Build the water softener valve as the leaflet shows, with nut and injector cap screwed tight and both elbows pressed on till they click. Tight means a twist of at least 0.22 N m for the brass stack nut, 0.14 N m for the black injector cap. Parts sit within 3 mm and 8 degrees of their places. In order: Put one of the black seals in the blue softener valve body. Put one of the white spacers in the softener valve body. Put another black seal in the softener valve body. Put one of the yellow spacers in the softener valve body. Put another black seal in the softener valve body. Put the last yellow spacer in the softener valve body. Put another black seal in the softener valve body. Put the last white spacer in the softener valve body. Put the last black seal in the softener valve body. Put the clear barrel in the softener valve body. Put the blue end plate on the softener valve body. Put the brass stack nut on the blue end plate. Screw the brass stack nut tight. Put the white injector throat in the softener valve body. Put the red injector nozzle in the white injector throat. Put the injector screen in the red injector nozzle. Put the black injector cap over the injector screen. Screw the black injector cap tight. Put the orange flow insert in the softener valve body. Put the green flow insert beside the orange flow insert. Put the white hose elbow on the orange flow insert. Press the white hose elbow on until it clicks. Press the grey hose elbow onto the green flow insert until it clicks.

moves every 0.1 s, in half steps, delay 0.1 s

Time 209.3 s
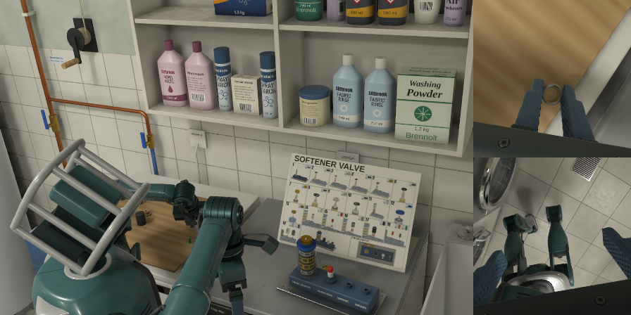C526 R482684462500600500520500402110e460643393 L446752643505586550600499491021e369698618

L569462412500512500500
L568464410500512500500
L569464412500512500500
L573466411500512500500
Re500500500 L573468413498512501500e613476503
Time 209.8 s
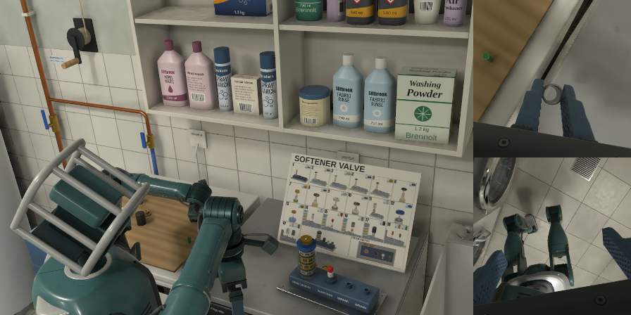C526 R482684462500600500520500402110e460643393 L464742620511586550598499480021e389696624

L573470413498512501500e616470491
L574468415500512500500
L576472414500512500500
L578472413500512500500
L578474415499514498500
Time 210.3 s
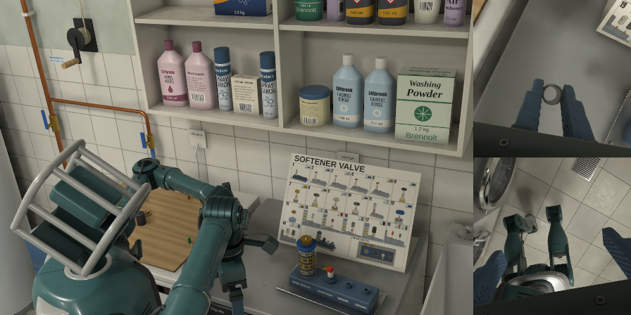C526 R482684462500600500520500402110e460643393 L483733597516586548595500470021e419689622

L581476417499514498500e597474451
L582478418499514498500e588458444
L584478420500514500500e584458437
L587480423500514500500e580472432
L591486426500512500500e575486429
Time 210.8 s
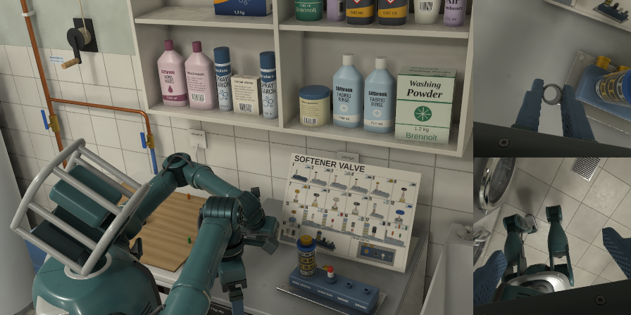C526 R482684462500600500520500402110e460643393 L504727576521586546591499459021e444681608

L596490428499514498500
L598496436499514498500
L604506453499514498500
L606518471499514498500
L595532499499512498500
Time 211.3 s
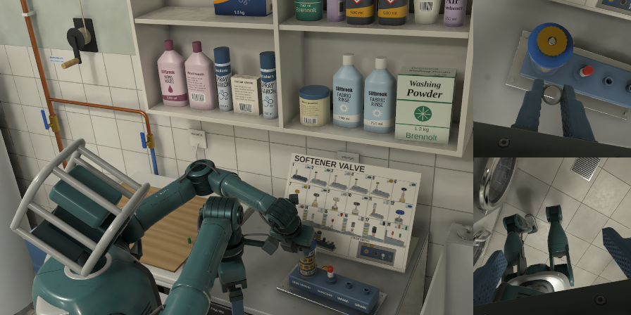C526 R482684462500600500520500402110e460643393 L529725558526587543586500449021e462679588

L576542524
L548544534499504498500
L525538529
L510524518
hold
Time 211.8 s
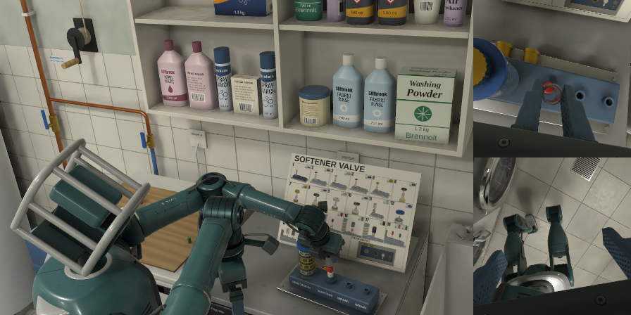C526 R482684462500600500520500402110e460643393 L546734562529587541583499444021e468685581

hold
hold
hold
L500504500503500501500
L500506500
L500510500
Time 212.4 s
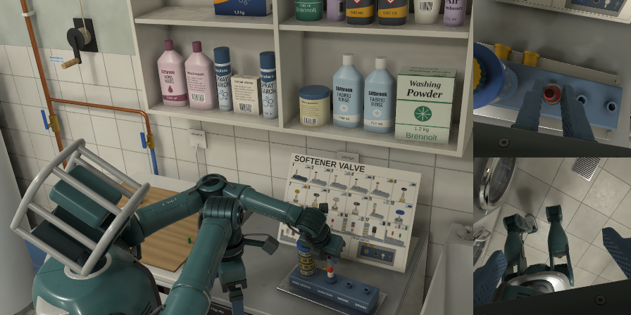C526 R482684462500600500520500402110e460643393 L546736562528586541583500444021e468686581

L500510500
L500512500
L500512500
L500512500
L500512500
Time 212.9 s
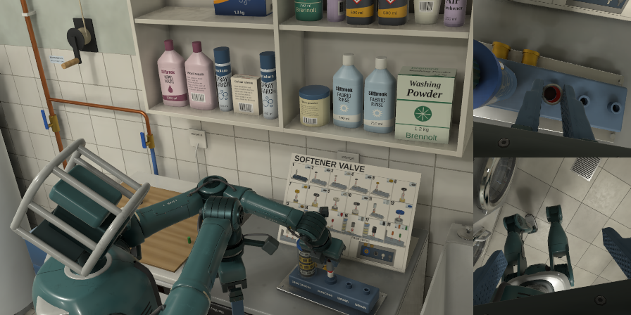C526 R482684462500600500520500402110e460643393 L546739563528586542583500444021e468687581

L498512501
L500512500
L500510500
L500510500
L500512500
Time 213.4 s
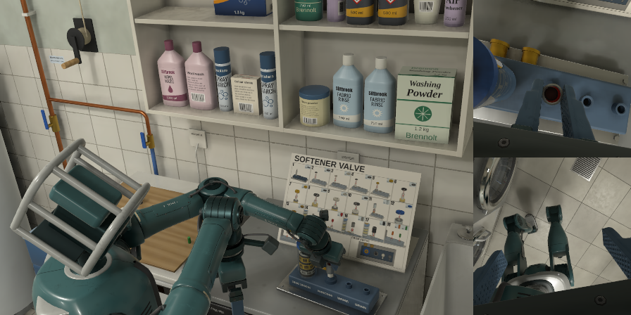C526 R482684462500600500520500402110e460643393 L546742563528586542583500444021e468689581

L500512500
L500512500
L500510500
hold
hold
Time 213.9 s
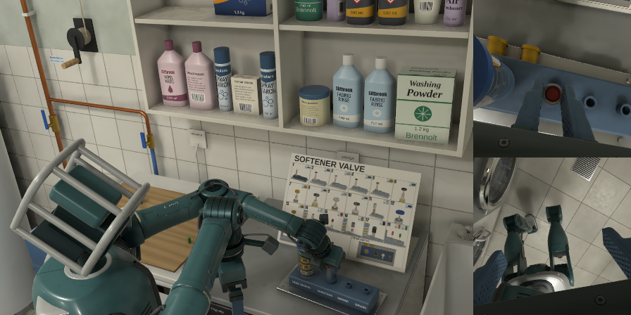C526 R482684462500600500520500402110e460643393 L546744563529586542583500444021e468690581

L500504500500500500513
hold
L500502500
hold
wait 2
L488478485
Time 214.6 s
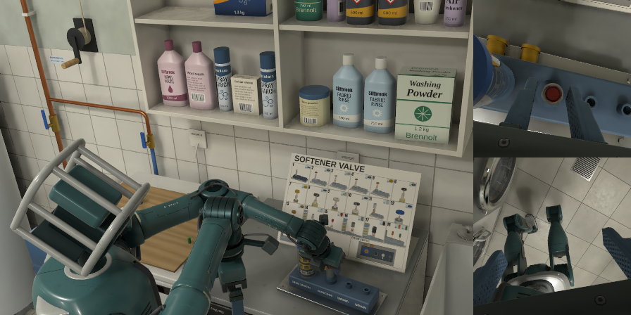C526 R482684462500600500520500402110e460643393 L546745563529586542583500444034e468691581

L476454468
L458434460498502501500
L441434465496504501500
L423444491494510502500e464462553
L407458518495514504523
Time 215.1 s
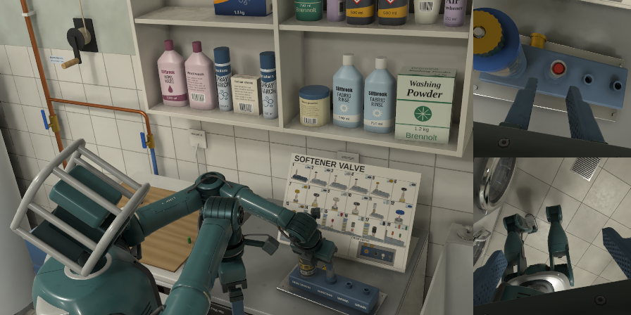C526 R482684462500600500520500402110e460643393 L538733556529587540582499443034e466684584

L400474541494516506500
L401484550493516509500
L403494557493516509500
L405498561494516508500
L404502565494516508500
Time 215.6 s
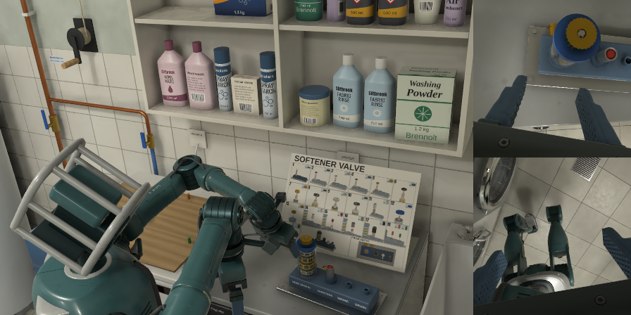C526 R482684462500600500520500402110e460643393 L514726565531590531573499432057e449681605

L407504567493518509500
L407508568493518509500
L410510570494516508500
L411512572494516508500
L411512572494518508500
